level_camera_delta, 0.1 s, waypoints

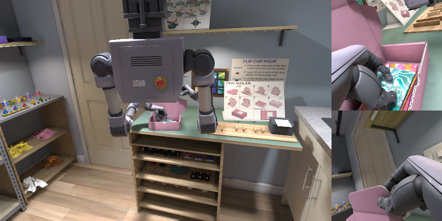R 54 391 1387, -95 25 17, -3 -63 78, 0, tips 17 36 124, 21 52 126, 5 44 69, -11 40 61, -27 38 56. L -43 576 1315, 29 95 -11, -79 18 -58, 9, tips 15 -30 124, 22 -63 125, 5 -44 74, -11 -41 66, -27 -37 59. Base. Camera 1448, -1 36 93, 100 4 0

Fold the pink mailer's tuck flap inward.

R499506495519500498500t500519493i498478489m500500498r500500498l500500499 L499507498500500500512t493512501i500500500m500499500r500500500l500500500 B500500500
